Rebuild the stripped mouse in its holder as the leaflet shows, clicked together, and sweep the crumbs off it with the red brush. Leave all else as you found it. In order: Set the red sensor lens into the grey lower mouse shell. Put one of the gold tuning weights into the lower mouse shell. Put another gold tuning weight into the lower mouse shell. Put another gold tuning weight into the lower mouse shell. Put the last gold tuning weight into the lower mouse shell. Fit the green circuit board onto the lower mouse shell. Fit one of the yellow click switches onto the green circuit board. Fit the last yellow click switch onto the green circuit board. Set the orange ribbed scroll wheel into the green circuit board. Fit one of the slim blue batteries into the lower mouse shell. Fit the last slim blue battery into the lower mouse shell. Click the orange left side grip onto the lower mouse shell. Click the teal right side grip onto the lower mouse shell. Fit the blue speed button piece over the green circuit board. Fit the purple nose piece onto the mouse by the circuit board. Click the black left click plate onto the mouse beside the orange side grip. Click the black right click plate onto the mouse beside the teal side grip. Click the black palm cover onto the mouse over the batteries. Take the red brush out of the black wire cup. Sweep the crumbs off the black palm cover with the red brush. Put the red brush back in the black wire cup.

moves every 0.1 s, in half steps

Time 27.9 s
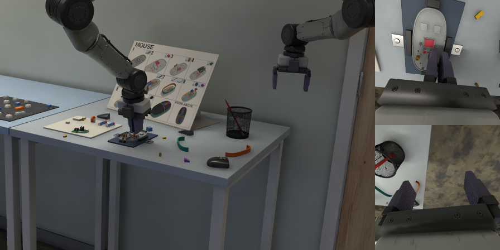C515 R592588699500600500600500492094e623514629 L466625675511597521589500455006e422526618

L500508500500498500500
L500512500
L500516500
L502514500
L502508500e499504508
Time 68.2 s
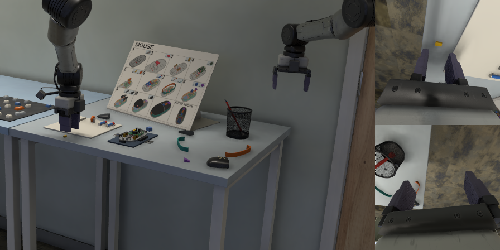C515 R592587699500600500600500492094e623514629 L412627673500600500538500592033e421523616

hold
hold
hold
L500514498500502500500
L500526498
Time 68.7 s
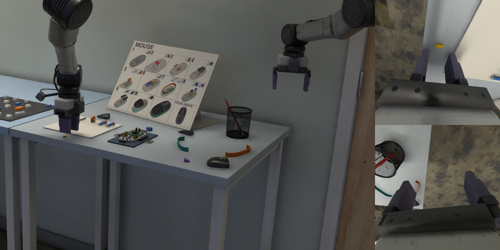C515 R592588699500600500600500492094e623514629 L411629673500600500539500592033e422524616

L502526500500502500500
L502520500
L500514500
L500510500
hold
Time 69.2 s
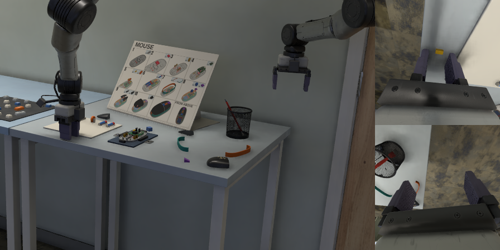C515 R592588699500600500600500492094e623514629 L411633673500600500540500592033e424527619

hold
L500500500500500500466
hold
hold
hold
hold
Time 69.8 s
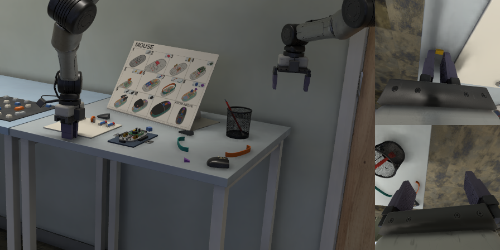C515 R592588699500600500600500492094e623514629 L411633673500600500540500592012e424527619

hold
hold
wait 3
L500480500
L500458500500502498500
L504444496497514492500
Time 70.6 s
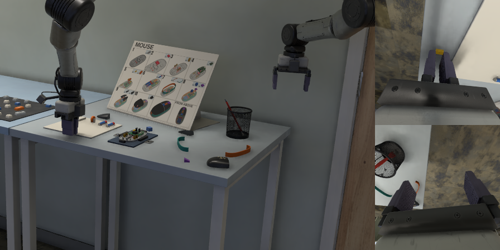C515 R592587699500600500600500492094e623514629 L412629673500600500540500592011e422524617

L515446494492530485500
L523466488483550476500
L530488485473566469500
L532496483467574468500
L532498481465574474500
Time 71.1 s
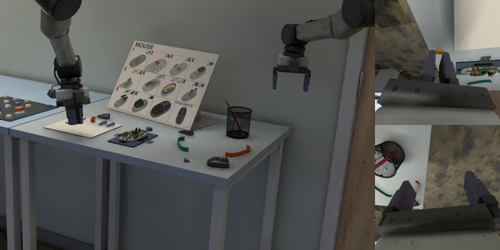C515 R592588699500600500600500492094e623514629 L417621670516597481575501567011e413519622

L528498479462574480500
L526496479457574485500
L522494480457574491500
L520494482456574497500
L518494484455574505500
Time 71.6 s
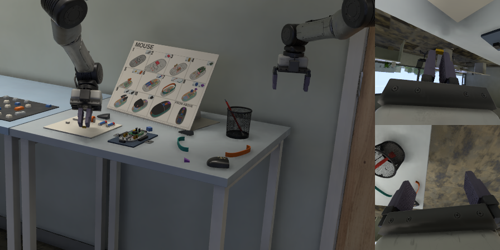C515 R592588699500600500600500492094e623514629 L425620664497576435600500494011e416526637

L517494488457574511500
L517494490462570516500
L515498492468564519500
L511516495476548516500
L508536499487530511500
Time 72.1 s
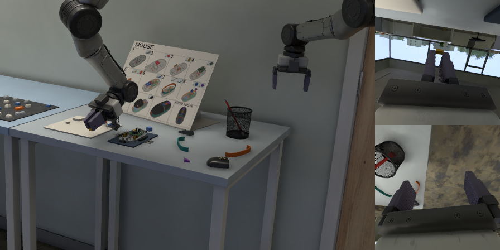C515 R592588699500600500600500492094e623514629 L429620661446549431579500438011e425535649

L502540500493514505500
L500534500
L500528500
L500520500
L502512500
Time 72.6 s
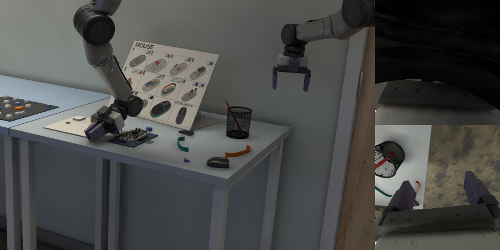C515 R592588699500600500600500492094e623514629 L429629661441545433575500433011e433540654

hold
hold
L500500500502500500514
hold
hold
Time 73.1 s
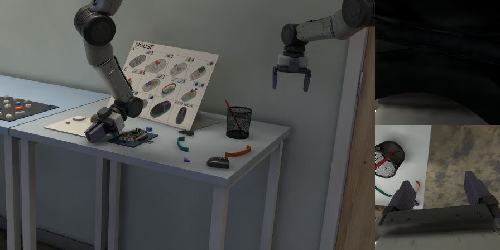C515 R592588699500600500600500492094e623514629 L429629661441545434575500433015e434540654

hold
hold
hold
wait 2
L500474500
L500452500502500496496
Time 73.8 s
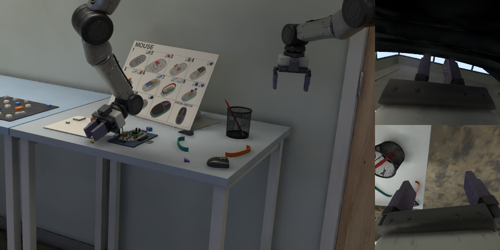C515 R592587699500600500600500492094e623514629 L430625661441546434575500433025e432539653

L500452502516500484500e435460467
L504466504531500471500
L507484507545500459500
L511504509554500450500
L513512513560500446500
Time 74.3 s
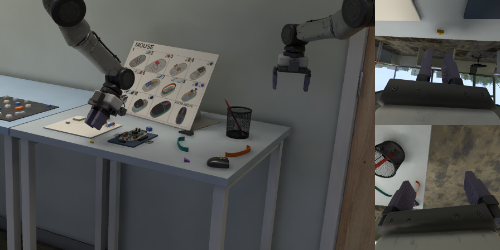C515 R592588699500600500600500492094e623514629 L431620663463584459574500433021e414525639

L514510516560500444500
L514506516556500448500
L512508515547500455500
L509522511531500471500
L504534504518500486500
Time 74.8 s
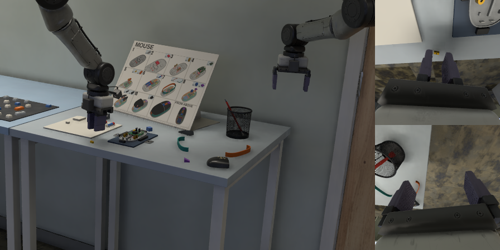C515 R592588699500600500600500492094e623514629 L434623667497600497574500433021e406513627

L504526502
hold
L498500500
hold
hold
L500514500500498498500
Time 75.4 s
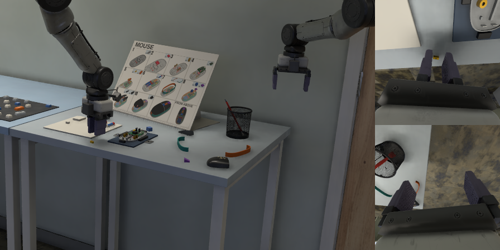C515 R592588699500600500600500492094e623514629 L434627667500600500574500433021e407515627

L500526500500496498500
L502526500
L500520500
L498514500
L500508500
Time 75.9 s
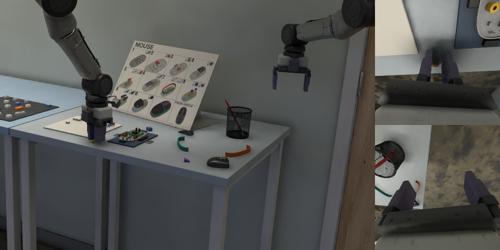C515 R592588699500600500600500492094e623514629 L434633667501600500576500434021e410518628

L500504500
hold
hold
L500500500500500500478
hold
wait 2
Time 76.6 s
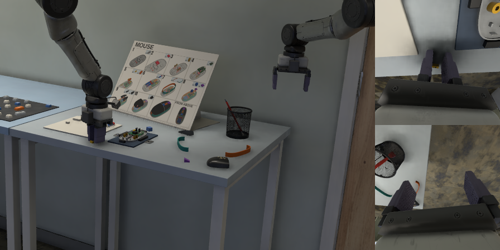C515 R592588699500600500600500492094e623514629 L434633667500600500576500434015e410519628

hold
hold
hold
hold
L500480500
L502458502500502500500
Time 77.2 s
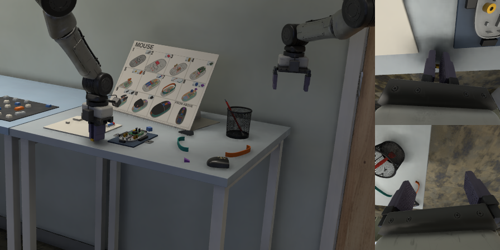C515 R592587699500600500600500492094e623514629 L435630667500600500575500434011e410518628

L510446505500512502500
L525446511500524500500
L550466520500546500500
L569490528500566500500
L583500535500574500500
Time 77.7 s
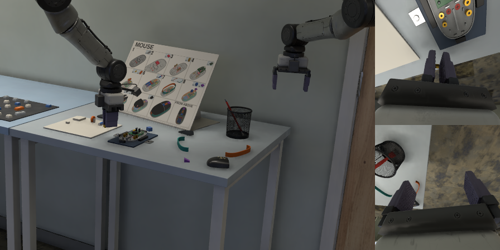C515 R592588699500600500600500492094e623514629 L447621672500600500543500410011e407515630

L581500535500576500500
L577500533500576500500e518534556
L577500533500574500500
L575500532498570500500
L567504527498564500500
